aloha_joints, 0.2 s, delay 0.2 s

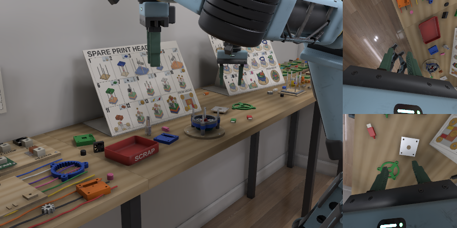R joints 100 62 -91 123 -98 85 132, 399 -276 118, 1 1 -100, 95 32 1, 58. L joints 122 71 -83 114 -78 106 -101, 405 369 301, 0 0 -100, 57 -82 0, 33. Torso joints 465. Base. Camera 47 1085 429, 39 -87 -30, -91 -40 0
[2.132, 1.235, -1.450, 1.986, -1.361, 1.843, -1.756, 0.30, 1.749, 1.081, -1.581, 2.141, -1.711, 1.475, 2.308, 0.53, 0.465, 0.000, 0.000, 0.000]

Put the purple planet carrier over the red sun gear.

[2.132, 1.235, -1.450, 1.985, -1.362, 1.844, -1.756, 0.30, 1.763, 1.171, -1.598, 2.134, -1.702, 1.457, 2.608, 0.50, 0.465, 0.000, 0.000, 0.000]
